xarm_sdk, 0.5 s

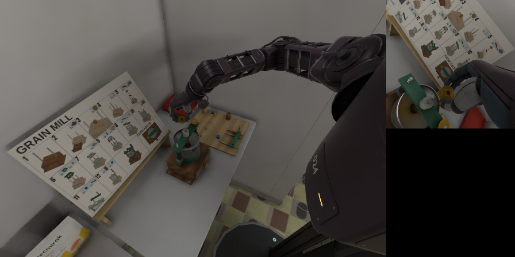R 455 -251 273, -1 0 -100, 99 10 -1, 23, tips 13 22 105, 20 57 105, 5 57 105, -8 35 47, -18 35 42. Base. Camera 262 182 742, 22 -63 -74, -96 -29 -4
arm.set_servo_cartesian([454.7, -251.2, 273.4, -179.2, -0.1, 95.9])
arm.set_gripper_position(239)
arm.move_thumb(12.9, 21.6, 104.5)
arm.move_index(20.1, 56.6, 105.4)
arm.move_middle(5.5, 57.2, 105.5)
arm.move_ring(-8.1, 35.1, 47.2)
arm.move_little(-18.4, 35.4, 42.5)
base.move(0.0, 0.0, 0.0)

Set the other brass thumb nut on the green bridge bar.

arm.set_servo_cartesian([455.8, -183.6, 248.4, -180.1, 0.0, 101.6])
arm.set_gripper_position(83)
arm.move_thumb(12.9, 29.6, 102.5)
arm.move_index(19.1, 53.6, 104.4)
arm.move_middle(5.5, 53.2, 103.5)
arm.move_ring(-9.1, 36.1, 47.2)
arm.move_little(-18.1, 35.4, 42.3)
base.move(-0.1, 0.1, 0.0)
